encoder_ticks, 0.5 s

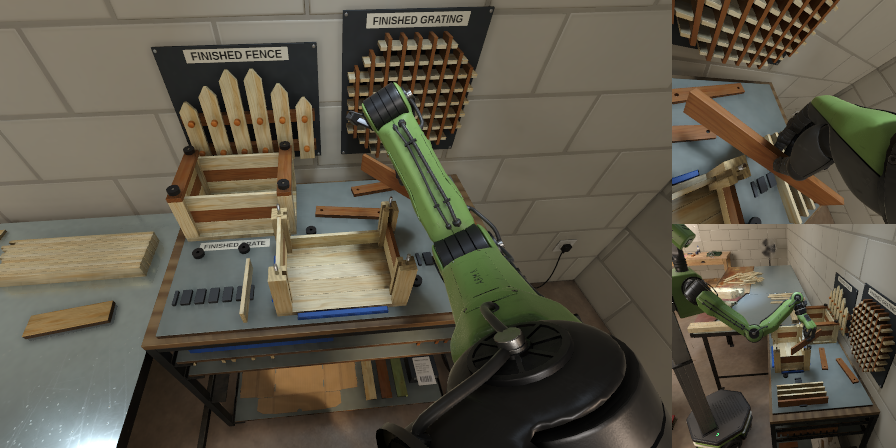R joints 36 40 87 -115 55, 501 -515 1106, -13 3 -99, 17 -98 -5, 5, tips 15 38 124, 23 57 125, 6 58 125, -10 42 56. Torso joints 820. Base. Head -35 47. Camera 115 -46 1575, 56 -39 -73, -58 -82 0
2453,2509,3036,736,2679,5,15,38,124,23,57,125,6,58,125,-10,42,56,820,0,0,2048,1648,2582

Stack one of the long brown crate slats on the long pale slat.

2464,2439,3086,746,2478,0,17,50,120,22,50,123,5,51,122,-10,42,56,820,0,0,2048,1649,2582
